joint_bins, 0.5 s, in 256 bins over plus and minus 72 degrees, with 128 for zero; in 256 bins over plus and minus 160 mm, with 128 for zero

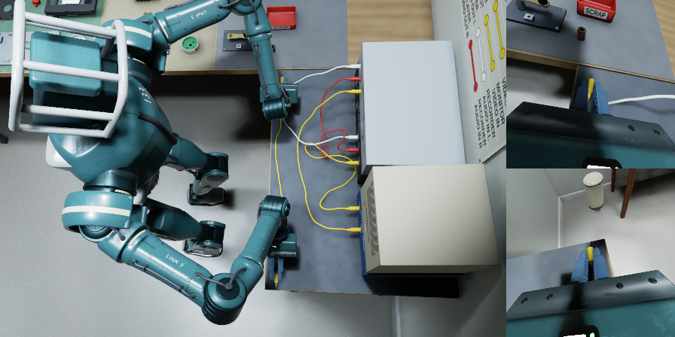R joints 88 32 -123 101 -113 105 165, 414 -304 16, 0 -77 -64, -100 0 0, 11. L joints 92 29 -128 103 69 -102 -13, 415 297 17, 4 76 -65, 100 -4 1, 10. Torso joints 413. Base. Camera 482 -385 1239, -11 30 -95, 99 4 -10

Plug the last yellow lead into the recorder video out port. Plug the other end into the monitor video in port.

143 130 127 150 119 129 113 0 143 126 129 147 122 127 115 0 129 128 128 128
